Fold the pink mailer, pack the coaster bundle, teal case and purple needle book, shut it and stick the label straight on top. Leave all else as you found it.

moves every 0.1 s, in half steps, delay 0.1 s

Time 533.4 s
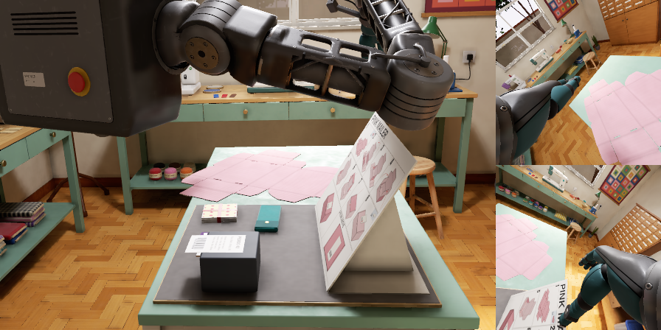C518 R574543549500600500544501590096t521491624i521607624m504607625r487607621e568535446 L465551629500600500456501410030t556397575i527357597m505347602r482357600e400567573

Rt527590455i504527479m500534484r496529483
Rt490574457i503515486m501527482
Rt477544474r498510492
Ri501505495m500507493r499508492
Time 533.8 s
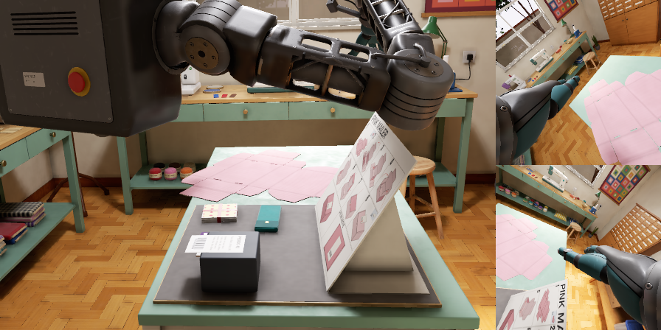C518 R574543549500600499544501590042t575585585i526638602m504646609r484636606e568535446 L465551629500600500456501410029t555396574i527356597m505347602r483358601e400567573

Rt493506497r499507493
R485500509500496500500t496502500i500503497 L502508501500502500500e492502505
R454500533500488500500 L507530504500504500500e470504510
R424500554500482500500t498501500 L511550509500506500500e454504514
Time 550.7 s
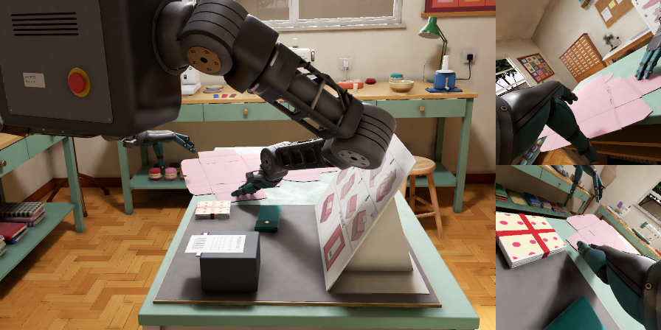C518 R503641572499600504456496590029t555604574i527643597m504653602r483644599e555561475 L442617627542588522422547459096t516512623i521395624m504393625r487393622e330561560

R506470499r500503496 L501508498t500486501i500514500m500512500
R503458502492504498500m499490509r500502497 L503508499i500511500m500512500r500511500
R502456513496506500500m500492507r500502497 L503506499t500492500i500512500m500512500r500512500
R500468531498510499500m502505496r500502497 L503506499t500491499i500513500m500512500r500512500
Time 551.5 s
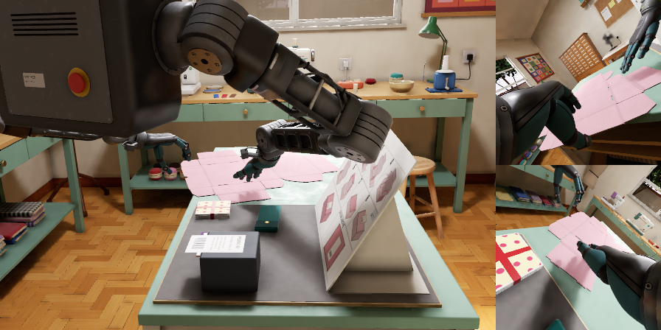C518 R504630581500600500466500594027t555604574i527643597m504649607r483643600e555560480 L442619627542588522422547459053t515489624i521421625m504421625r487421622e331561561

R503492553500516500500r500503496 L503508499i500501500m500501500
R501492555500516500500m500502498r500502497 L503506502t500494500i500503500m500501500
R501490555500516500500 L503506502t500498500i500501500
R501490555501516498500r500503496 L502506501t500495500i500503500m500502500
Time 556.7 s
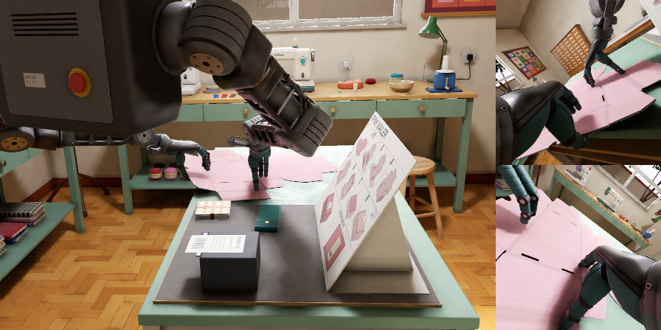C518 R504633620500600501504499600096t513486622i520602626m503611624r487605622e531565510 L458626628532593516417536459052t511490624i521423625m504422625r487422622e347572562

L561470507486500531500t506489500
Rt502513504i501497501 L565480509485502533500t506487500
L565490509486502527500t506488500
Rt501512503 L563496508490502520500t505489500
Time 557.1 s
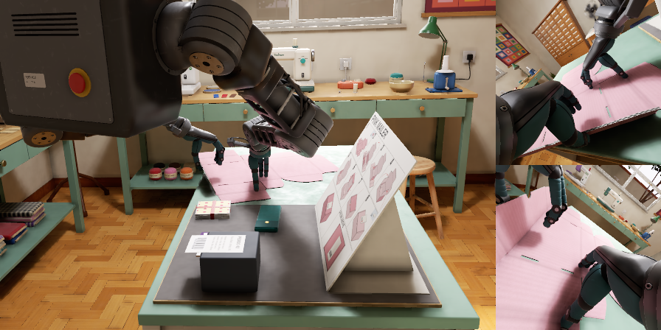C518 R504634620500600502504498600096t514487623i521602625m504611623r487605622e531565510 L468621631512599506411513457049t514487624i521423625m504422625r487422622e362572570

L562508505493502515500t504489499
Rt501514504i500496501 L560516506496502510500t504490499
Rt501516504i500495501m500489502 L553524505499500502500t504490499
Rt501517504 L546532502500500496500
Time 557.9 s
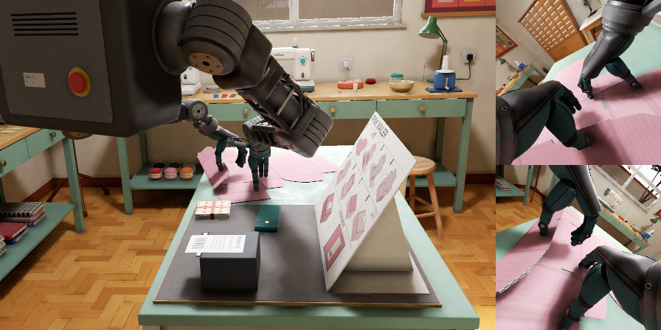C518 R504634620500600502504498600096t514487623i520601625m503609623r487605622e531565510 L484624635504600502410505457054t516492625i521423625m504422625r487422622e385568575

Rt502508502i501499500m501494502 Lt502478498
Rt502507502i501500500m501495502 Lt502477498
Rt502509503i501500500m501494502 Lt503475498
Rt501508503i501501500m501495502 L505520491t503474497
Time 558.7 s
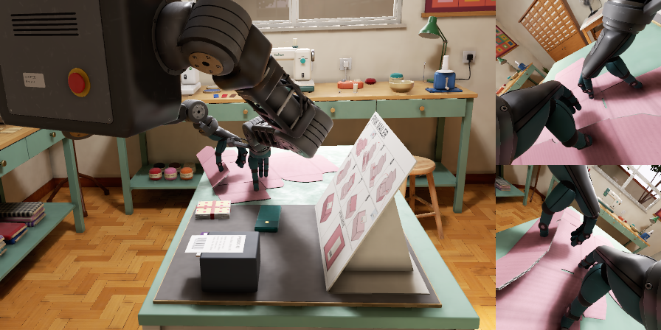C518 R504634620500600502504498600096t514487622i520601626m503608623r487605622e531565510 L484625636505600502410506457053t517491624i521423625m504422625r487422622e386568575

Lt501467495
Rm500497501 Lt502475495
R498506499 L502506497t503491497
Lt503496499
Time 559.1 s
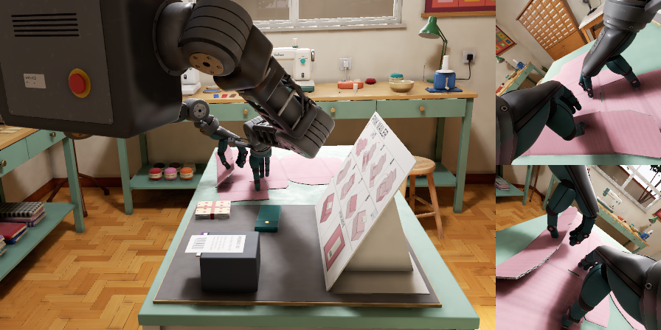C518 R505633619500600502504498600096t513490623i521602625m504604625r487605622e531565509 L484624635503600502410503457028t514465622i521423625m504422625r487422622e386568575

Lt503501500
Lt503505501
Rt502502501i500501500m501500500 Lt503508502
Lt503510502
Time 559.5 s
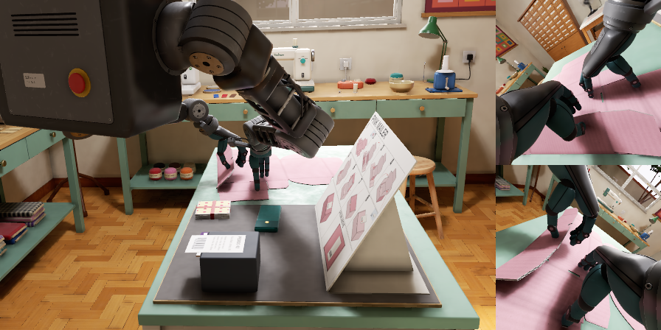C518 R505633619500600502504498600096t513490623i521602625m503603625r487605622e531565509 L484624635504600502410504457030t515468622i521423625m504422625r487422622e386568575

Rt502501501 Lt502511502
Lt502510501
Lt501509501
Lt501506501
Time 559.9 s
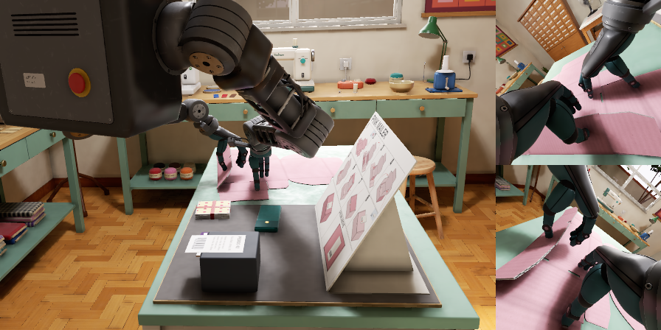C518 R504633619500600502504498600096t513490623i521602626m504603625r487605622e531565510 L484624635504600502410504457043t517481624i521423625m504422625r487422622e386568575

Lt500504501
hold
hold
Lt500498500
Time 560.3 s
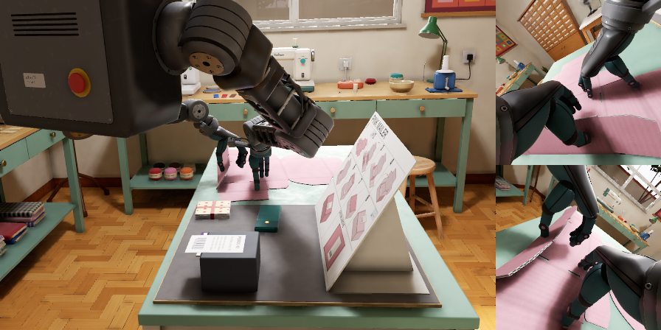C518 R504633620500600502504498600096t513490623i521602626m504603625r487605622e531565510 L484624635504600502410504457050t516488625i521423625m504422625r487422622e386568575

Lt500497500
R496510495i500502499 L504504500t500496499
R495526490497500501500 L517506506501504498500t500495499
R493540484494498501500 L529506513502508497500
R494542482m501501501 L524498515502508497500t500492500
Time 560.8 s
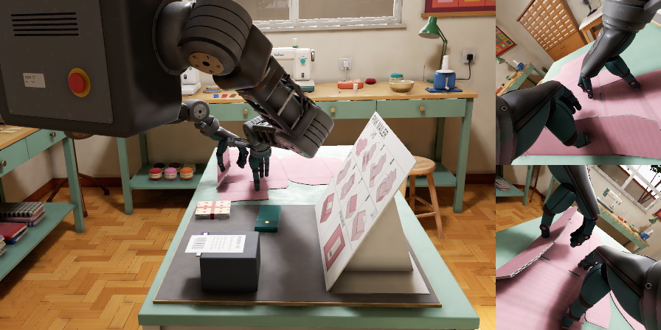C518 R504633620500600503504497600096t513489623i521601626m503603624r487605622e531565510 L486625635504600502409504458051t516489624i521423625m504422625r487422622e388568575

L505490508499506497500t500491500
Rt502503501 L479484499t500488500
L460478496500502500500t500497500i500505500m500505500r500505500
L456482494502502501500t500502500
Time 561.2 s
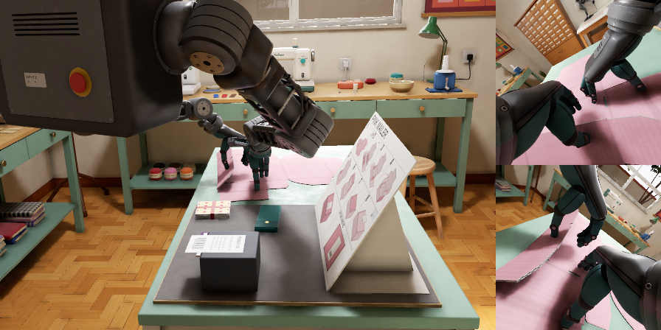C518 R504634620500600503504497600096t513488623i521600626m503603624r487605622e531565509 L487623638505600502408506462048t515486625i521423625m504422625r487422622e390566576

L464490494500506500500t500504500i500505500m500505500r500505500
L475500492499508502500i500505500m500505500r500505500
L483504494499508506500i500505500m500505500r500505500
L485506493499510506500i500505500m500505500r500505500
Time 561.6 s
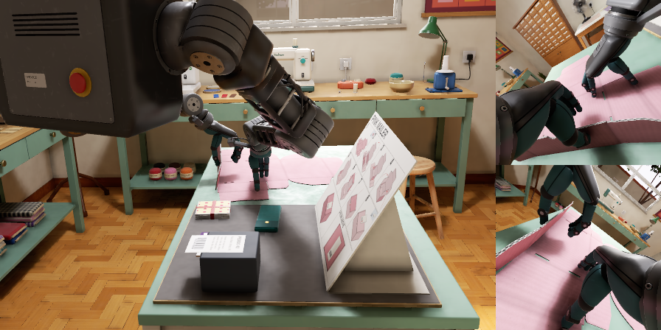C518 R504634620500600503504497600096t513487623i521600626m503602624r487605622e531565509 L481620637505600502406505465045t515488625i521429625m504428625r488428622e382567577

L488504493499510506500i500505500m500505500r500505500
L485506493499510506500i500505500m500505500r500505500
L486506492498510508500i500505500m500505500r500505500
L486506492498510508500i500505500m500505500r500505500
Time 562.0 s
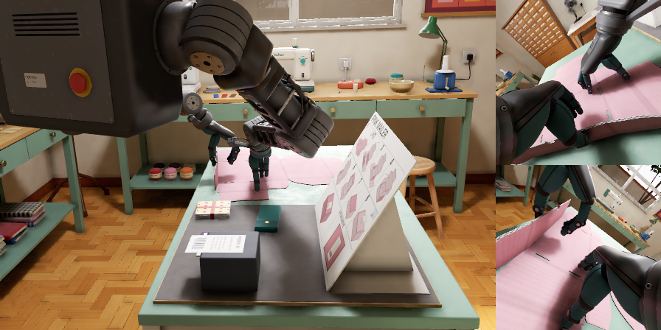C518 R504634620500600503504497600096t513487623i521600626m503602624r487605622e531565509 L478621637500600501404501472039t515489625i521435625m504435625r488434622e382566578

L486506492499510506500i500505500m500505500r500505500
L486506492497510505500i500505500m500505500r500506500
L485506493499510506500i500506500m500505500r500506500
L486504492499508506500i500506500m500505500r500506500
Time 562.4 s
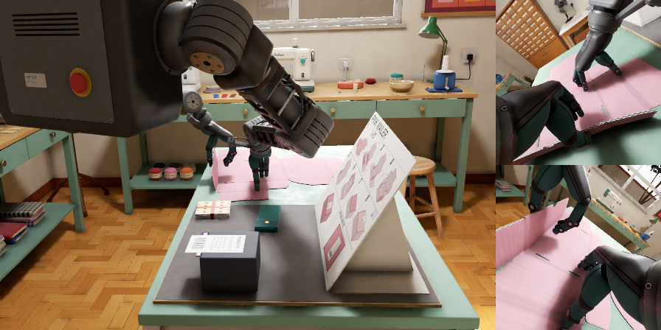C518 R504634620500600503504497600096t513487623i521600626m503603624r487605622e531565509 L476622636496600500402496479032t515488625i521441626m504441625r487440622e383565578

L486506492499508506500i500506500m500505500r500506500
L485506493498510508500i500505500m500505500r500505500
L486506492498510508500t500489499i500503499m500501499
L486506492499510506500t501479497i499508496m500503498
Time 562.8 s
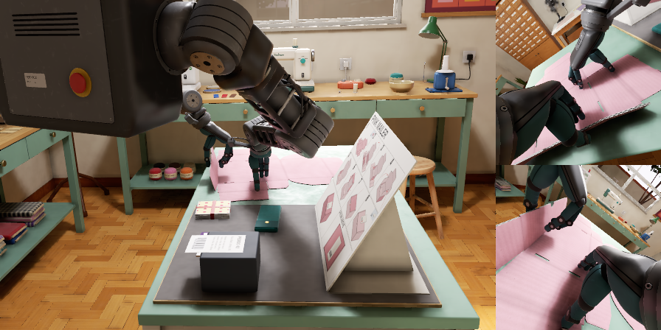C518 R504634620500600503504497600096t513487623i521600626m503603624r487605622e531565509 L474622635491600499401491485026t515488625i521448626m504447626r487448622e383563579

L486506492497508505500t500489500i500501500m500502500
L490504494498506503500t500493501
Lt500494499i500501500m500500499r500504500
Lt501479494i499510495m500506497r500500499
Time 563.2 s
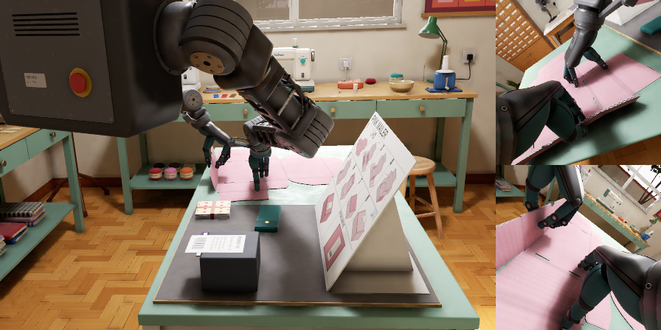C518 R504634620500600503504497600096t513487623i521600626m503602624r487605622e531566509 L472623635488599499401488491009t515474624i521450625m504449625r487449622e384563580

Lt503471489i498517492m501509496r500503500
hold
Li498515492
L494504494t502476491m500506498
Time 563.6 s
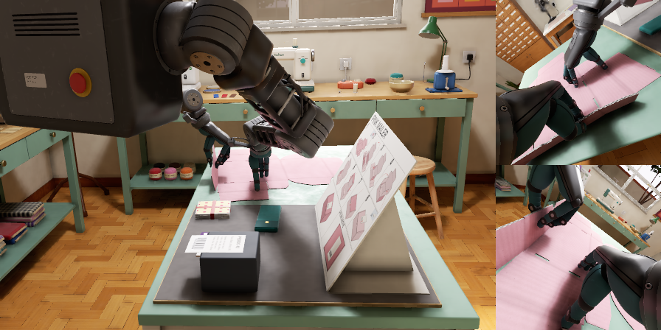C518 R504634620500600503504497600096t513487623i521600626m503602624r487605622e531566509 L472623635488599499401488492000t516467623i521454624m505454623r487452622e384563580

L494506491
L492506490i497516492m500506497
hold
hold
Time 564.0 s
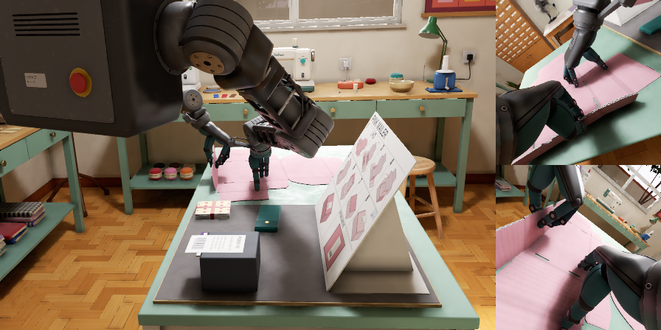C518 R504634620500600503504497600096t513487623i521600626m503602624r487605622e531566509 L472623635488599499401488492000t516467623i521454624m505454624r487452622e384563580

Lt503477492i498515492m500507496
L493506493500496500500t501489497i499507497m500503499
L493504496500492496500t500501500i500499500m499500500
L492504498501490494500t500502500i500498501m500497500r500497500
L494504499501490494500t500504500i500496501m500495500r500495500
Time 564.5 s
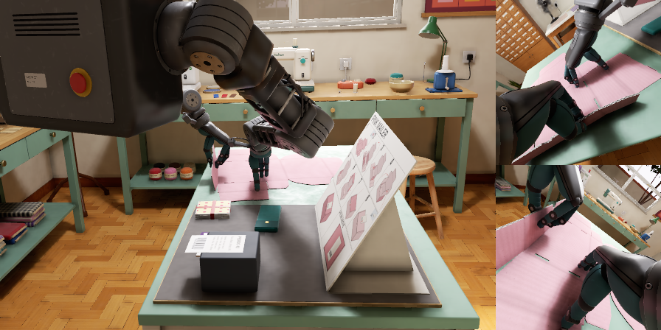C518 R504634620500600503504497600096t513487623i521600626m503602624r487605622e531566509 L472623635490599499401490489000t516468624i521454624m505453624r487452622e382563579

L496502500501492494500t500510500i501483501m501485501r499479502
L497500501501492494500t500522500i500470500m500475501r499473500
L496500500501490494500t500517500i500474500m499480500r500479500
L496500500501490494500t499507501m499485501r501491498
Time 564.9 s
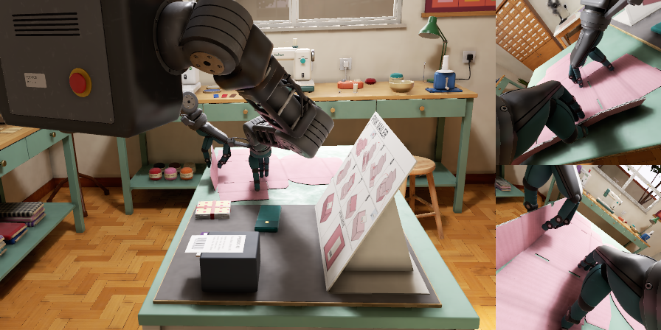C518 R504634620500600503504497600096t513487623i521600626m503602624r487605622e531566509 L472623635495600500402495483025t516479624i521439626m506439625r486435624e380565578

L496500500501492494500t499497500m499492500r501495499
L496500500500492493500
L496502500501490491500t500497500
L496502500502490492500
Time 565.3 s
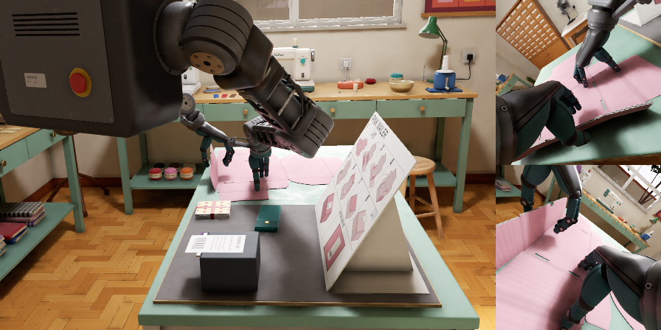C518 R504634620500600503504497600096t513487623i521600626m503602624r487605622e531566509 L472622636500600501403500476047t515485624i521423625m505424625r487423622e378566577

L496500500501492494500
L496500500501492494500
L496500500501492494500
L495502497501490494500
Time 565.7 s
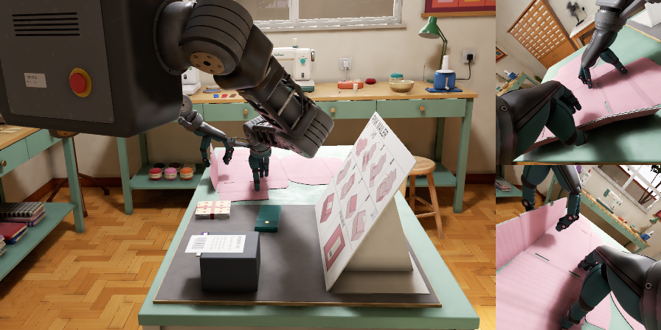C518 R504634620500600503504497600096t513487623i521600626m503602624r487605622e531566509 L472621637505600503405505470046t515484624i521423625m504423625r487422622e375568576

L496500500502490492500
L497502498502492492500
L496502500500492493500
L496502500500492493500
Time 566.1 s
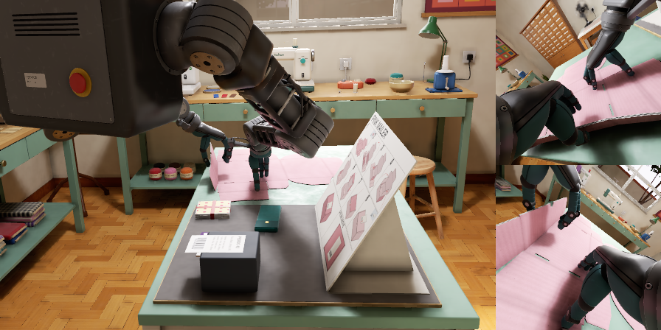C518 R504634620500600503504497600096t513487623i521600626m503603624r487605622e531565509 L472621638510599505407511464046t515484624i521423625m504423625r487422622e373569574

L496500500500494496500
hold
hold
hold
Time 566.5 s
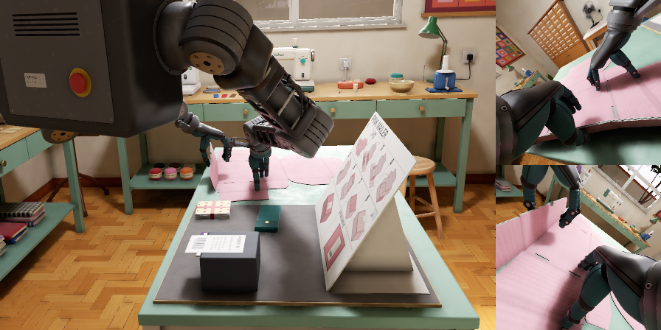C518 R504634620500600503504497600096t513487623i521600626m503603624r487605622e531565509 L472621639513599505409514460046t515484624i521423625m504423625r487422622e372570573

L521502496498502508500
L544502497494504513500
L560502497495504511500
L556510497496502510500
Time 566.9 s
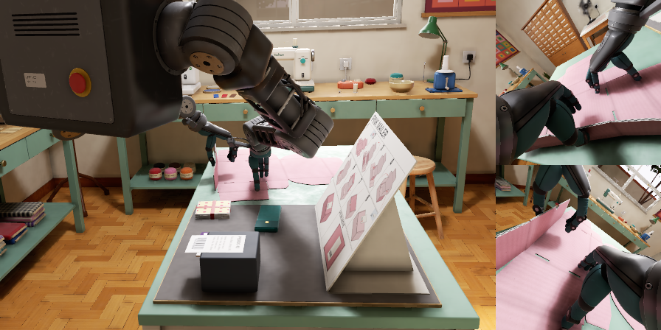C518 R504634620500600503504497600096t513487623i521600626m503603624r487605622e531565509 L478621639508600503408508462048t514486624i521423625m504423625r487422622e378569575

L551520496t501497500
L548528499t502496500
L537536497503500495500t502494500
L528540496505500489500t503492499
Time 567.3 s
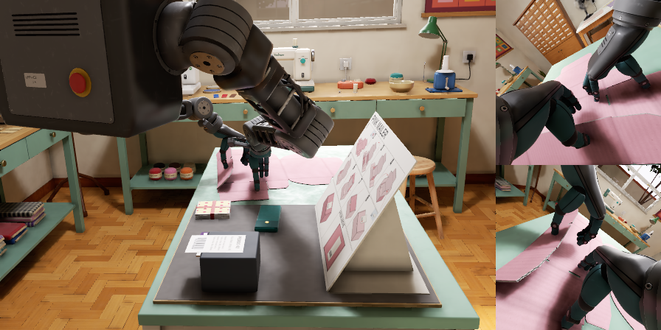C518 R504634620500600503504497600096t512487623i521600626m503603624r487605622e531566509 L489625640505600502408505462052t513490624i521423625m504423625r487422622e392565576

L519548493504500486500t504487500
L511558490504500486500t504480500
L505560484505500489500t503474499
R495540478492500502500 Lt503467499
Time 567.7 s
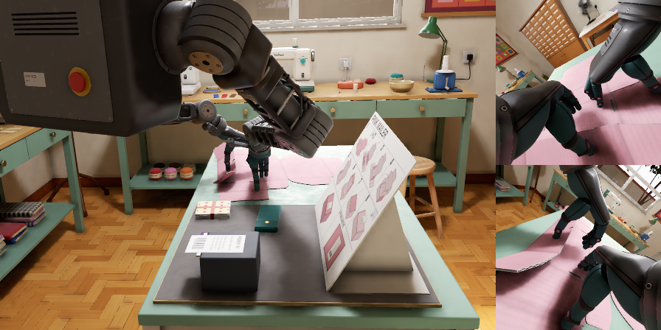C518 R504634620500600503504497600096t512486622i521599626m502601624r487605622e531565509 L493625642510599504408511462066t515504624i521423625m504423625r487422622e397565575

R500504488500500500500 L499504490498500499500t502472499i500491500m500491500r500491500
Lt502471499
L509506494t502476498
L502510497504500490500t503490499
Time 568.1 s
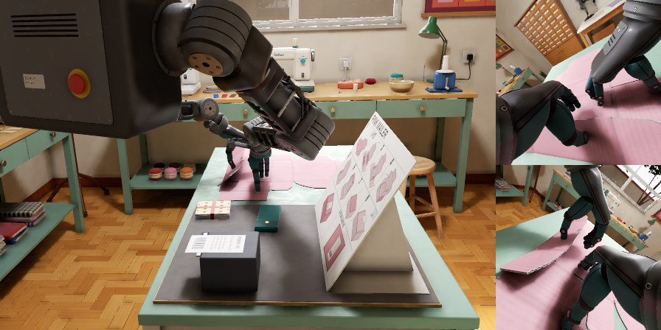C518 R505633619501600503504496600096t512487622i521599626m504604625r487605622e531566509 L493625641506600503408506462053t514483624i521415625m504415625r487415622e399564576

Lt504492499
Lt504496500
Lt504498500
R497506498 Lt504501501
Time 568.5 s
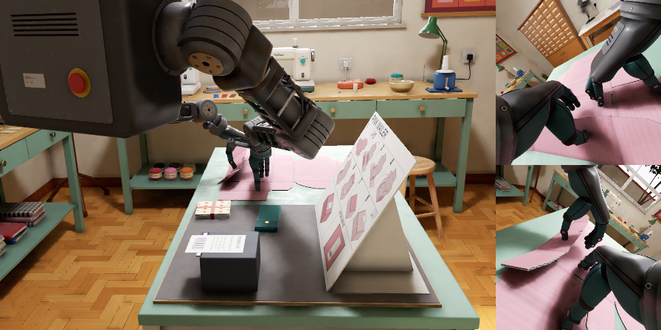C518 R505633619501600503504497600096t512487622i521599626m504605625r487605622e531566509 L493625642508600504408509462052t515481623i521414625m504414625r487413622e398564576

Lt504502501
Lt504504501
Lt504505501
Lt504506501
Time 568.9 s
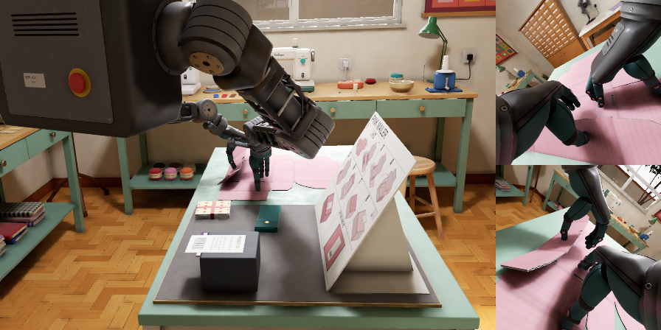C518 R505633619501600503504497600096t512487622i521599626m504604625r487605622e531566509 L493625642509600504408510462056t515485624i521414625m504414625r487413622e398564576

Lt504505500
Lt503504500
Lt503503500
Lt502502500
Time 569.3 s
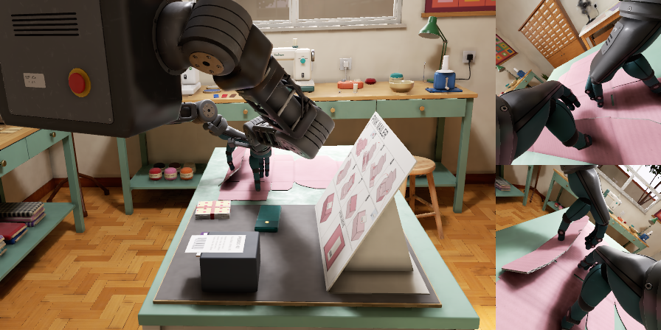C518 R505633619501600503504497600096t512487622i521599626m504604625r487605622e531566509 L493625642509600504408510462062t516491624i521414625m504414625r487413622e398565576

Lt502502500
hold
hold
hold
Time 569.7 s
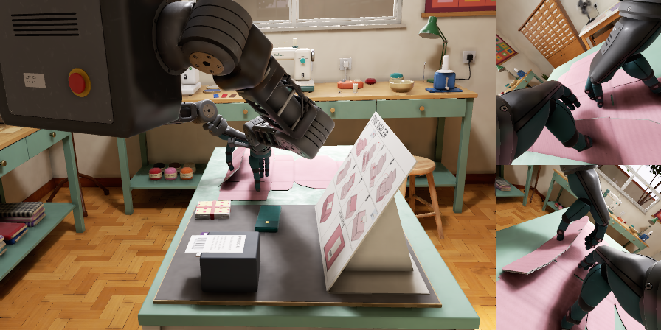C518 R505633619501600503504497600096t512487622i521599626m504605625r487605622e531566509 L493625642509600504408510462065t516494624i521414625m504414625r487413622e398565576

L490490496498510503500t501500500i500503500m500502500r500502500
L480478497497518505500t500499500i500505500m500505500r500505500
L471476501498516503500t499499500i500505500
L465486500499510502500i500505500m500505500r500505500
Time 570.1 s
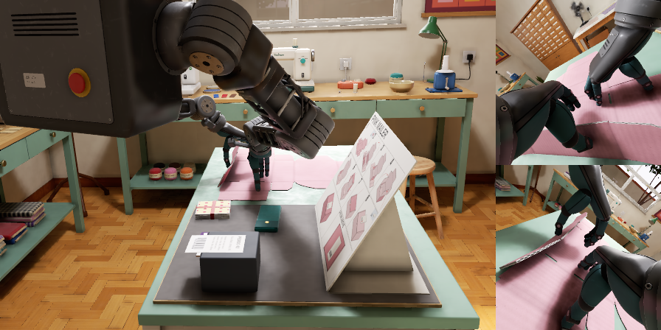C518 R505633619501600503504497600096t512487622i521599626m504605625r487605622e531566509 L490622641507600502405507470063t516495624i521418625m504417625r487416622e397564577

L469496500501508503500i500505500m500505500r500505500
L479502499500510504500i500505500r500505500
L489504498499512506500i500505500m500504500r500505500
L489504498499512506500i500505500m499504500r500505500
